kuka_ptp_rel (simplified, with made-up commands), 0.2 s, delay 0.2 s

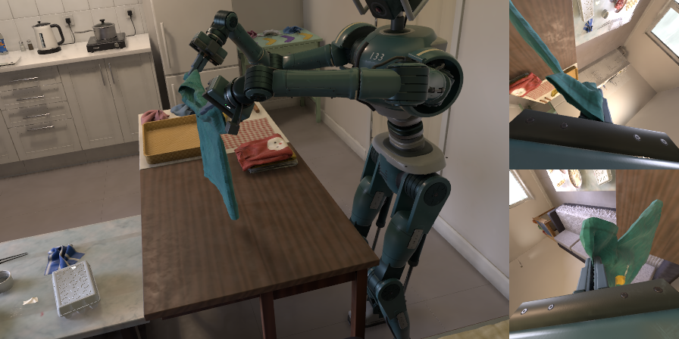R joints 74 27 -33 85 59 -85 -63, 638 -146 1269, 65 43 -62, -69 0 -72, 3. L joints 118 47 -115 72 -27 45 72, 643 200 1268, 50 -72 -48, 68 -1 73, 3. Torso joints 475. Base. Camera 733 1238 1656, -16 -86 -48, -97 23 -9

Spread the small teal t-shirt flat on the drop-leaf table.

R: PTP_REL {A1 -0.98, A2 -0.38, A3 -0.22, A4 -3.32, A5 -0.56, A6 3.64, A7 -3.57}
R: GRIP(1.8)
L: PTP_REL {A1 -2.62, A2 -2.31, A3 0.53, A4 -2.68, A5 -0.16, A6 -2.11, A7 -1.79}
L: GRIP(1.8)
